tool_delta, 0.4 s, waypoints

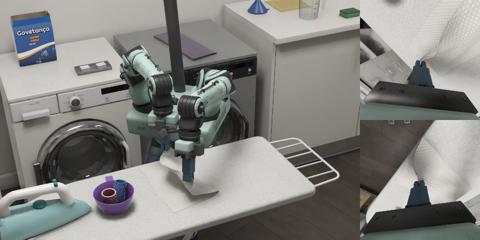R -80 1032 1643, 3 99 -11, 96 -5 -26, 3. L -5 1030 1456, -5 96 -29, 52 27 81, 2. Camera 2002, -1 49 87, 100 3 0

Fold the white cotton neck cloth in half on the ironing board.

R490468531504505522497 L513485532505500462498
